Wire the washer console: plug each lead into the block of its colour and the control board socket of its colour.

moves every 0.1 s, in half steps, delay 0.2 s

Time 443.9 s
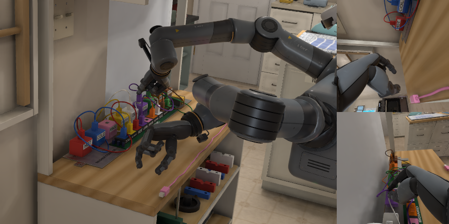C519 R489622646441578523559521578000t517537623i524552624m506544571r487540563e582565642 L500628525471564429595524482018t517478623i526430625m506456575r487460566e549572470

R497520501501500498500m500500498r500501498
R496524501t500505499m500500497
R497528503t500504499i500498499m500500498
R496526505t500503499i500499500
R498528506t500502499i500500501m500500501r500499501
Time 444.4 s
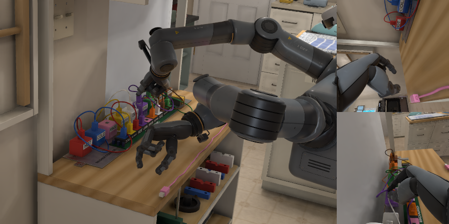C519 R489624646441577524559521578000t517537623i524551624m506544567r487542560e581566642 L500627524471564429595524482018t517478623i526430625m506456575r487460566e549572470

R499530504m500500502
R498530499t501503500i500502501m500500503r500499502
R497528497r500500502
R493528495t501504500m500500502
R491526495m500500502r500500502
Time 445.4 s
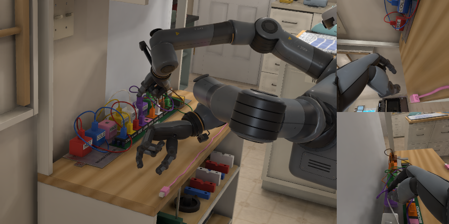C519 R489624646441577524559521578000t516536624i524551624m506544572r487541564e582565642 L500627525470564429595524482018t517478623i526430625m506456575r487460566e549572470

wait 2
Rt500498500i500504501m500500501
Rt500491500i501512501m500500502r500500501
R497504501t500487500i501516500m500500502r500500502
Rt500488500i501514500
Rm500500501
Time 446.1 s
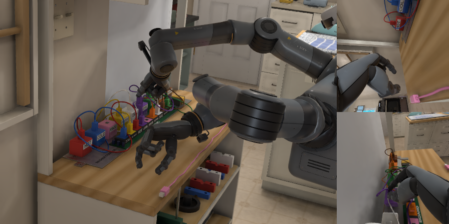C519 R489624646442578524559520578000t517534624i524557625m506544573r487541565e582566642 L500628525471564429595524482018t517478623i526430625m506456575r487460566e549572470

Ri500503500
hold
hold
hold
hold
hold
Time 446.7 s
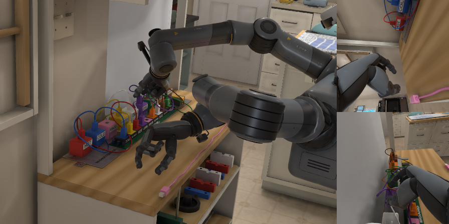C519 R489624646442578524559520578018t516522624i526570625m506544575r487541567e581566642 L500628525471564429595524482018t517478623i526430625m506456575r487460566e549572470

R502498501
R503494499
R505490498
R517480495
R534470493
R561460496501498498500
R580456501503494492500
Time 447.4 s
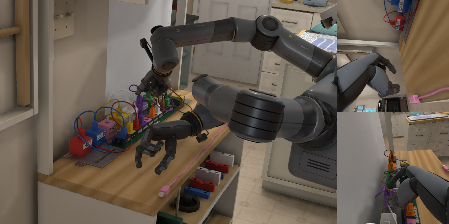C519 R492620645442578524559520578018t516522624i526570625m506544575r487541567e584562644 L500628525471564429595524482018t517478623i526430625m506456575r487460566e549572470

R582460508510484478500e551446529
R573470511516472461500
R561480513518468453500
R554488517519466452500
R549494517519466452500
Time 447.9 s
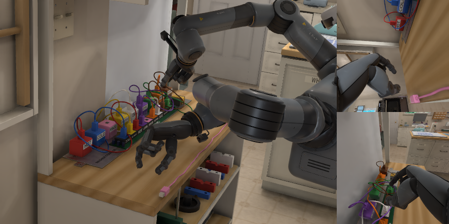C519 R511611646454586522548503588018t516522624i526570625m506544575r487541567e595550651 L500628525471564429595524482018t517478623i526430625m506456575r487460566e549572470

R547496516518466453500
R543500517518466453500
R541502516518466453500
R537506515518466453500
R535510516518466455500
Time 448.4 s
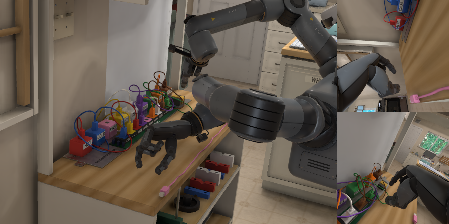C519 R525610651485595528511473596018t516522624i526570625m506544575r487541567e602545653 L500628525471564429595524482018t517478623i526430625m506456575r487460566e549572470

R533512516518466455500
R531516515520466454500
R529518514520466454500
R527520514518466455500
R525522513518466455500
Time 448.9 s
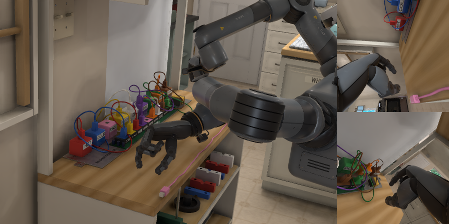C519 R536614656515587547462461584018t516522624i526570625m506544575r487541567e606542654 L500628525471564429595524482018t517478623i526430625m506456575r487460566e549572470

R523528514518466455500
R519530511517468457500
R516532510516472461500
R511530506512480472500
R507528505508486484500
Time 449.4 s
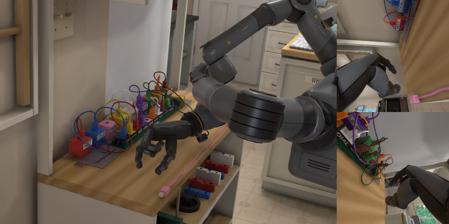C519 R541620660528571565428471563018t516522624i526570625m506544575r487541567e607541654 L500628525471564429595524482018t517478623i526430625m506456575r487460566e549572470

R504518501503492491500
hold
hold
hold
hold
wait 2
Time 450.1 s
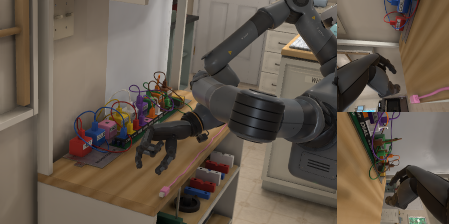C519 R543625661529564571419477554018t516522624i526570625m506544575r487541567e605542653 L500628525471564429595524482018t517478623i526430625m506456575r487460566e549572470

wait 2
R512504496
R524508491 L503500499
R529510489
R530508487
R525508490
R513504494
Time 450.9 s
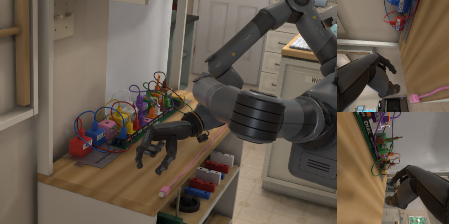C519 R548626659529564571419477554018t516522624i526570625m506544575r487541567e606541653 L500628524471564429595524482018t517478623i526430625m506456575r487460566e549572470

hold
R500500500
hold
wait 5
R520506492 L505502523500504500500e480468527
R542514483 L509504546500510500500e464442555
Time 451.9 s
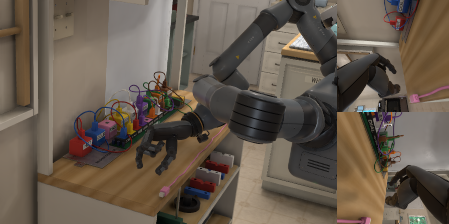C519 R550627658529564571419477554018t516522624i526570625m506544575r487541567e607541653 L500628524471564429595524482018t517478623i526430625m506456575r487460566e549572470

R556520479 L514506564499516502500e457436570
R561522477 L516510576500524500500
R552518478499502502500 L515510577501526498500
R538512483 L516510569501522498500
R520506490 L512508555502514501500
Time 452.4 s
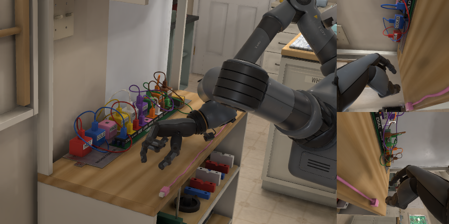C519 R562631653529564571419476554018t516522624i526570625m506544575r487541567e607541653 L503630540460564434592524468018t517478623i526430625m506456575r487460566e539558488

L507504541502508501500e487474555
L503502522
L502500507
R500500500
hold
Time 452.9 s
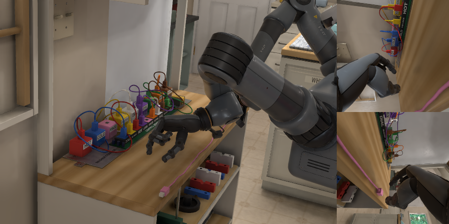C519 R566632652529564571420476555018t516522624i526570625m506544575r487541567e607541653 L505631551454564438588524459018t517478623i526430625m506456575r487460566e535553500

hold
hold
R502500501
R504500501 L499500497 B500500503
R503500503 L500500494500498500500 B500500506
R503500503500502500500 L501500490 B500500510
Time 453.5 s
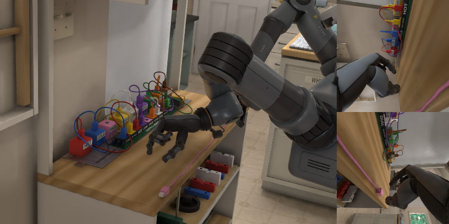C519 R566632652529564571420476555018t516522624i526570625m506544575r487541567e607541653 L505631551454564439588524459018t517478623i526430625m506456575r487460566e535553500

R507500505 L502500488500496500500 B500500513
R510500508500504500500 L501500485 B500500516
R513498511500504500500 L500500487500498500500 B500500518
R517500512500506500500 L501500490500498500500 B500500519
R521500514500506500500 L503500492 B500500520
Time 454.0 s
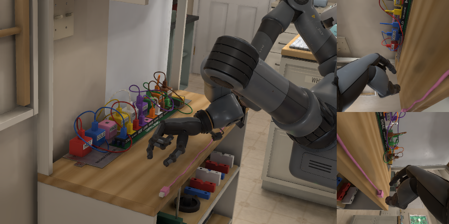C519 R564632650528564571419476553018t516522624i526570625m506544575r487541567e604541652 L506631544458564436591524465018t517478623i526430625m506456575r487460566e538553494

R521500518500508500500 L502500494 B500500522
R522498521500508500500 L502498494500498500500 B500500523
R525500519500508500500 B500500523
R527500520500508500500 L501500498 B500500522
R526500522500508500500 B500500522
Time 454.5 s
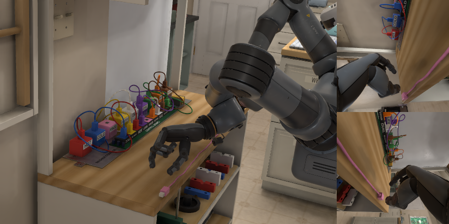C519 R563632649527565572418476552018t516522624i526570625m506544575r487541567e600540653 L508631531464564432593524473018t517478623i526430625m506456575r487460566e545554484

R526500522500508500500 B500500521
R524500521500508500500 L499500502 B500500520
R524500521501508498500 L499500504 B500500518
R521500518500508500500 L497500508500502500500 B500500516
R519500517500508500500 L497500509 B500500513
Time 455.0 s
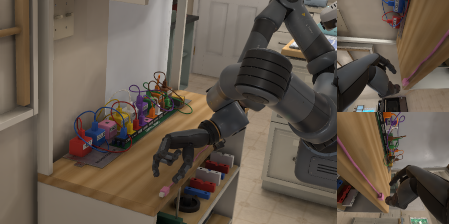C519 R563632649526565572418476551018t516522624i526570625m506544575r487541567e597540654 L511631521470565430595524481018t517478623i526430625m506456575r487460566e551554477

R520500515500508500500 L497500509500502500500 B500500510
R517498512500506500500 L499500510500504500500 B500500507
R513498511500504500500 L498498512 B500500504
R510500508 L496498511500502500500
R508502507500502500500 L497500509500502500500
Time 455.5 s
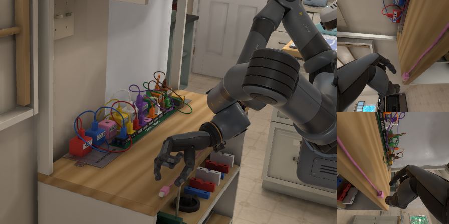C519 R564632650528565571419476553018t516522624i526570625m506544575r487541567e597540656 L512631518472565429596524484018t517478623i526430625m506456575r487460566e554553475

R504500506 L497500508
R503500503500502500500 L498500506
hold
hold
R502516501t501503500i500498500 L501516503500502500500t500499500
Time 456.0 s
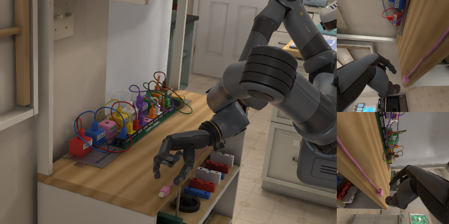C519 R566632651529565571420476554018t516522624i526570625m506544575r487541567e597540657 L511631520471565429596524483018t517478623i526430625m506456575r487460566e553553477

R504530499500498500500t500507500i499494500 L505530504500504500500t500495500i500503500
R502536501 L503534503
R502532501t500505500i499494500 L502530501500502500500t500496500i500504500
R500520500t500505500i499494500 L500520500t500497500i500504500
Rt500504500i499494500 Lt500497500
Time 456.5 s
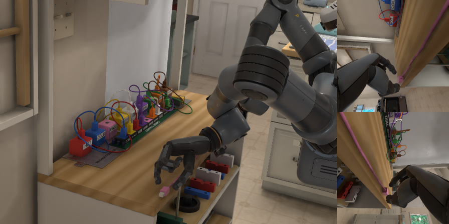C519 R566638652529565571419476554010t517528624i525565625m506544575r487541567e593543656 L512636521470565430595524481014t517474623i525432625m506456575r487460566e550554480

Rt500505500i499493500 Lt500497500i500504500
R502500501t501502499i500496499 Lt500497500i500504500
Rt501506498i500493497m500500499r500500499 Lt500497500i500504500
Rt501510497i499490496m500500497r500500497 Lt500497500i500504500
Lt500496500i500504500
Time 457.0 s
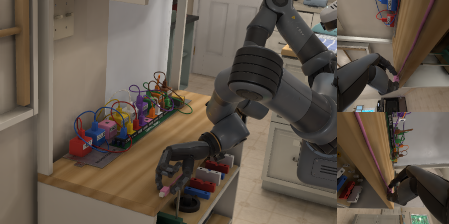C519 R566640652528565571419476554004t516531624i525560626m506544575r487541567e590544656 L512639521470565430595524481006t517470623i525437625m506456575r487460566e548554482

Rm500500497r500500497 Lt500498499i500502499
R500494500t502511497i499488496m500500497r500500497 L500496500t501494498i500506498m500500498r500499499
R496468501t503518494i498481492m500500497r500500497 L497468503502498501500t502488496i499512495m500500497r500500497
R484436503498504506500t504521493i498479491m500500497r500500497 L488436509506496502500t502481493i498518492m500500497
R462410506493514519500m500500497r500500497 L471412517518486508500m500500497r500500497
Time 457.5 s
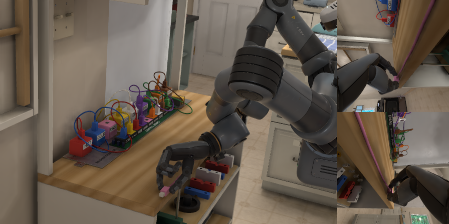C519 R566640652529565571419476554002t516533623i525559625m506544571r487541563e591544656 L512639521470565430595524481003t517468623i525440625m506456574r487460566e548554481

R440398509487526531500t505518494i498482492m500500497 L448402526531476513500t503482494i498518493m500500497r500500497
R416404509484532539500t505511497i499488496m500500497r500501497 L429408534539468516500t505482494m500500497r500500497
R404420509483534543500t505509498i499490497m500500497 L417422539543466517500m500500497r500500497
R401434506482534545500t505512497i499488496 L415438536544466520500t506482494i499518492m500500497r500500497
R404448501482534547500t504514496i499485494m500501498r500501499 L422450530544466520500
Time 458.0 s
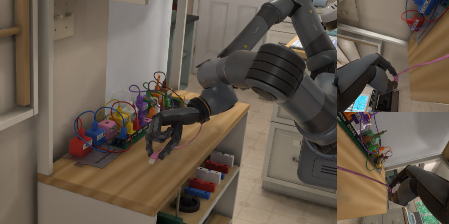C519 R554618653525576560435467569001t515533623i524558625m506544566r487541558e606538661 L502617526474576440594534502001t514466622i525441624m506456569r487460561e555551476

R411460494484534547500t504516495i499483493 L430462524546464520500m500500497r500499498e484494528
R417468490484534547500t504518494i499481492 L433470521546464520500
R423476484482534547500t504520493i498480491e461506473 L440478515544466520500
R429484477482534547500t504521492i498479490 L445484511544466520500t506482494m500499499r500499499
R436490471482534547500 L451488506546466520500
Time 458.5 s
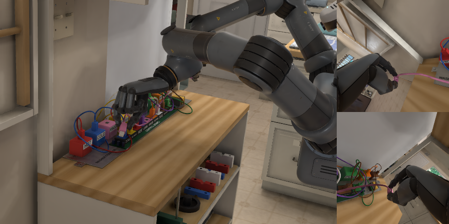C519 R526604651503592538483463591002t516533623i524558625m506545563r486542556e597540656 L479604536475592471577537552001t515466623i525441624m506456565r487459558e549550484

R443494469482534547500t506521492 L459494503546466520500
R451502466482534547500 L465500498544464520500
R458508458482534547500 L472502496544464520500
R464514451482534547500 L477504492546466520500
R472520448482534547500 L484508490546466520500
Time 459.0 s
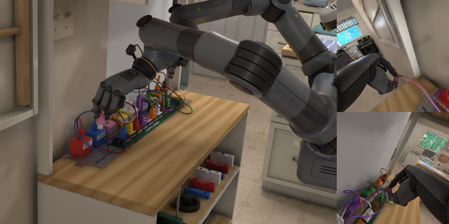C519 R509603642474593525527482595001t514534623i524558625m506545563r486543556e586544649 L467602538463593501549519585001t515466623i525441624m506455564r487458557e546554485

R480532442480534546500t507517494i499482492 L489512488546464520500
R484544442480532544500t507515495i499484493 L496514488543466517500
R491564442486524533500t506509498i499490496r500501500e469518472 L501514490533476514500
R496578446492514523500 L505514491520484509500t507482494r500499500
R501576462496506511500t503510497 L505508493509492503500
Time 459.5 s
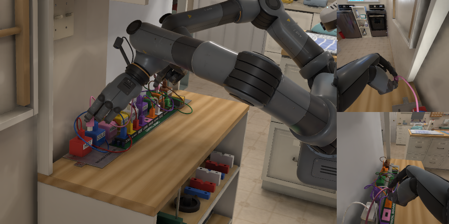C519 R502610629448582523555512583002t516533623i524558625m506545563r486542556e580548645 L463604536445581521521489597001t515466623i525441624m506455564r487458557e547557480

R502560484 L503504497
R503534497498500499500
R502510501
hold
hold
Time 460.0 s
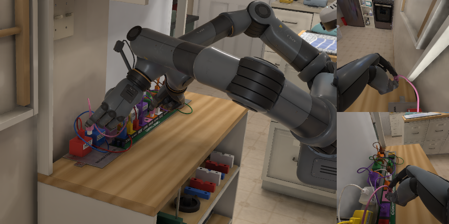C519 R501626620441577524559521578003t517532623i525558625m506545563r486543556e574553641 L464606535440576525515480597002t517467623i525441624m506455564r486457557e548559478

R487506506503500499500
R477510511503498497500
R480514510503498497500
R487512508
R492510504501500498500
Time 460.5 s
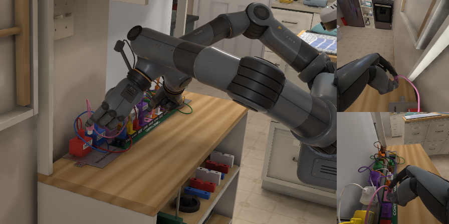C519 R498628622442578524559519579003t517532623i525558625m506545563r486543556e572555640 L464606535440576525515480597002t517467623i525441624m506455564r486457557e548559478

R497508501
R500508500
R502506501499502502500
R504506501497502503500
R501508503493502502500t501513497i499488496
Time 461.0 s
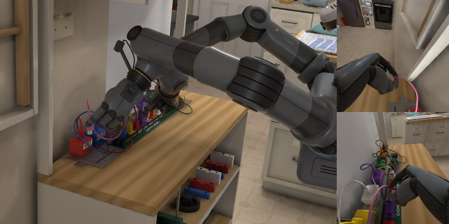C519 R497630622443578525559518579003t517532623i525558625m506545563r486543556e571557639 L464606535440576525515480597002t517467623i525441624m506455564r486457557e548559478

R497510501497504501500t501515496i499486495
R496512499503504499500t502517495i499484494
R498512499498502499500t502519494i498482493
R499510504491502501500t503521493i499480492
R499508504494500500500t503522492i498480491
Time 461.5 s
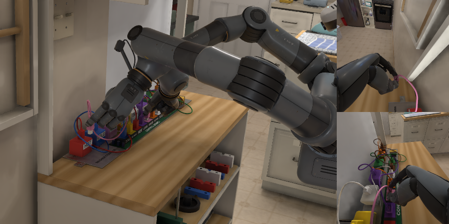C519 R497631622442578526561520577003t517532624i524558625m506545563r486543556e570557640 L464606535440576525515480597002t517467623i525441624m506455564r486457557e548559478

R499504502501498498500t504522492
hold
R498504499503500499500
hold
R500504500
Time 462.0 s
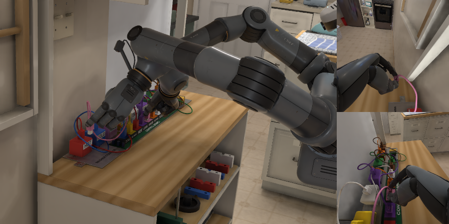C519 R497631623442578524561522576002t515533623i524557625m506545563r486543556e571557640 L464606535440576525515480597002t517467623i525441624m506455564r486457557e548559478

Rt504516495i499485494
R500502500t501506498i499495498
Rt500499500i500501500
R500500500t500499500i500501500
R500496500501498498500t500499500i500502500
R500490500502496501500t500498500i500502500
R498484499t500496500i500503500
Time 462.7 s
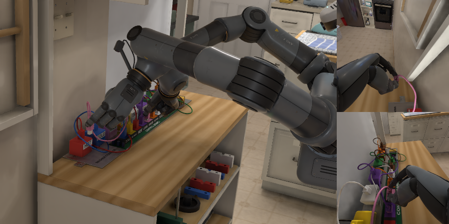C519 R497631623443578524561521576005t515530624i525559625m506545563r486543556e571557640 L464606535440576525515480597002t517467623i525441624m506455564r486457557e548559478

R499480497502498501500
R501482498t501500500i500503500m500499505r500498504
R500490500m500498507r500499505
Rt501502500m500499508r500499505
Rt501501500m500500506r500499505
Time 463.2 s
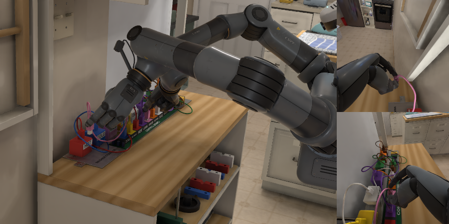C519 R497627622442578524559520578010t515528624i525563625m506544566r487542558e572556640 L464606535440576525515480597002t517467623i525441624m506455564r486457557e548559478

Rm500501505r500499505
Rt501503500i500496500r500499504 L500500500
R503500499t500505500i499494500
R504500499t500505500i499494500
Rt500504500i499495500
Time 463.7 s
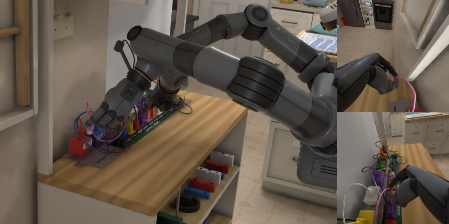C519 R497627622442578524559520578006t517530624i525562625m506544575r487541566e572555640 L464606535440576525515480597002t517467623i525441624m506455564r486457557e548559478

Ri500498499
Rt501506498i499492497m500500499
Rt500501500i500499500m500499500
Rt501504499i500496499
Rt501505498i500495498m500500498r500500498
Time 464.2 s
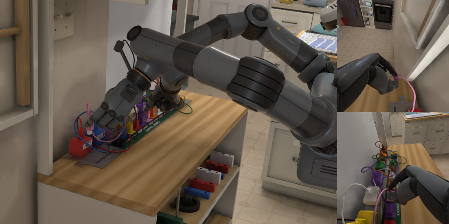C519 R497627622442578524559520578000t517537623i524554624m506544574r487541566e572555640 L464606535440576525515480597002t517467623i525441624m506455564r486457557e548559478

Rt501507498i500493497m500500497r500500497
Rt500504499i500496499m500500497
Rm500500497r500500498
R500502500r500500498
R498504499i500496498m500500498
R498506499i500496498
Rm500500498r500501499
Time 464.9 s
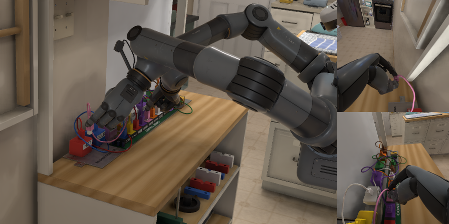C519 R497627622442578524559520578000t517538623i524553624m506544570r487541562e572555640 L464606535440576525515480597002t517467623i525441624m506455564r486457557e548559478

R499510502
R497514501
R498520499
R496526501m500500501
R495530502t501504499
